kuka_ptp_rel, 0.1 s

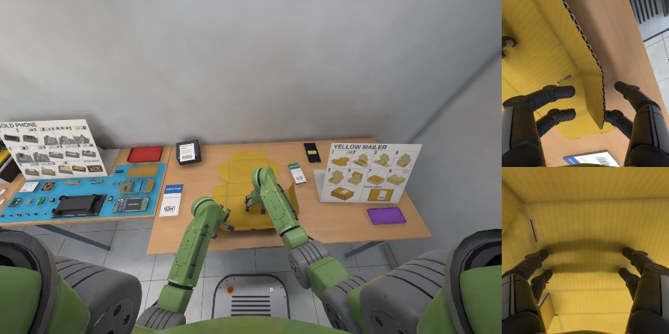R joints -21 1 23 67 144 110 73, 463 -46 16, 1 0 -100, -5 100 0, 109, tips 18 -63 146, 18 63 146, -18 62 147, -18 -63 146. L joints -12 -32 33 93 30 -102 14, 372 143 34, 17 0 -99, -85 50 -15, 57, tips 18 52 149, 18 -21 127, -18 -21 127, -18 22 128. Torso joints 798. Base. Head 0 55. Camera 98 0 854, 58 0 -82, 0 -100 0

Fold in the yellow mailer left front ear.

R: GRIP(106.1)
L: PTP_REL {A1 -0.99, A2 0.86, A3 0.25, A4 -0.29, A5 0.27, A6 -0.89, A7 -3.80}
L: GRIP(17.3)
L: SET_index({index_x 0.0, index_y -1.8, index_z 2.0})
L: SET_middle({middle_x 0.0, middle_y -0.8, middle_z 2.0})
L: SET_ring({ring_x 0.0, ring_y 0.6, ring_z 1.6})
